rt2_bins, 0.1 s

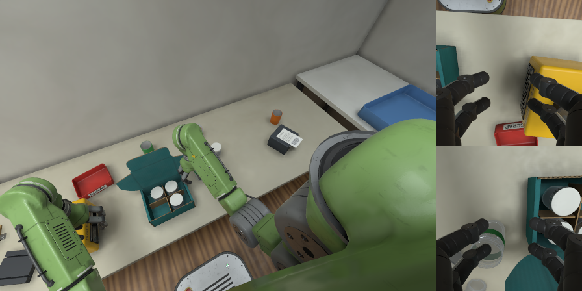R 462 -129 147, 0 1 -100, 3 100 1, 49, tips 18 -32 147, 18 32 147, -18 33 147, -18 -32 147. L 432 260 191, 0 0 -100, 0 100 0, 49, tips 19 32 147, 18 -33 147, -18 -33 147, -18 33 147. Base. Camera 96 -35 852, 52 -28 -81, -48 -88 0

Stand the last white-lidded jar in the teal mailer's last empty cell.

0 134 109 131 128 128 129 156 128 128 128 128 128 128 128 128 128 128 128 128 128 128 128 128 128 128 156 128 128 128 128 128 128 128 128 128 128 128 128 128 128 128
